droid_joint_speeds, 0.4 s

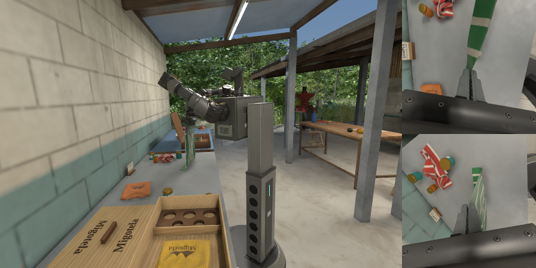R joints 114 19 -106 87 -63 21 39, 604 -84 365, 13 29 -95, -80 -54 -28, 2. L joints 127 19 -114 134 -66 0 145, 448 151 337, 32 1 -95, -79 -54 -28, 2. Torso joints 819. Base. Camera -690 1132 602, 69 -70 -19, -71 -70 -5

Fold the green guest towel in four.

[-0.11, 0.16, 0.00, 0.35, -0.02, -0.15, 0.13, 1.00, -0.19, -0.20, 0.01, 0.18, 0.05, -0.21, 0.37, 0.99, -0.001, 0.000, 0.000, 0.000]
